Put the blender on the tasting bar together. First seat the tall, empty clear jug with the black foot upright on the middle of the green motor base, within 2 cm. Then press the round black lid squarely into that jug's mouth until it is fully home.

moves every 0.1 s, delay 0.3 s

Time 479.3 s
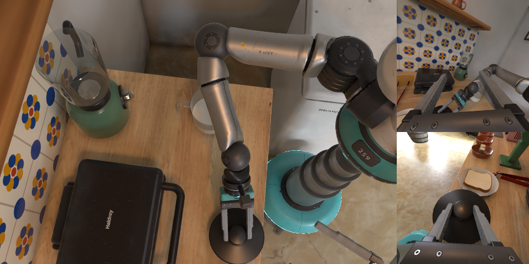C572 R528754262506565424400500492050e511690368 L546675256418507557551462577080e613735230

R476460524500508500500
R474462527500509500500
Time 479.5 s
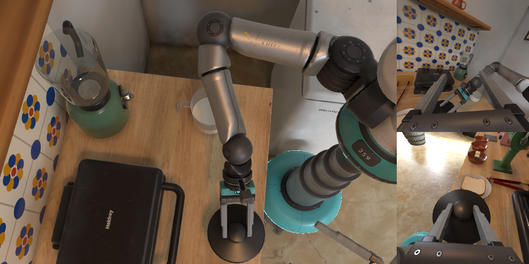C572 R526743264503564424400500496050e512683372 L546675256418507557551462577080e614735231

R475464530500509499500
R474465532500509499500
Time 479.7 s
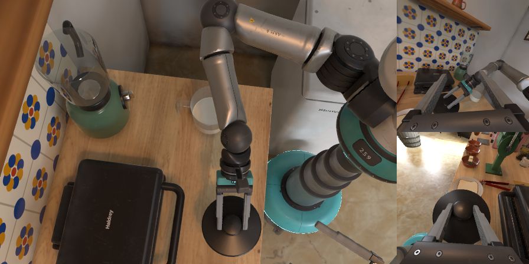C572 R522734268499564424400500501050e515678379 L546675256418507557551462577080e614735231

R473466532500510500500
R474468532500511500500
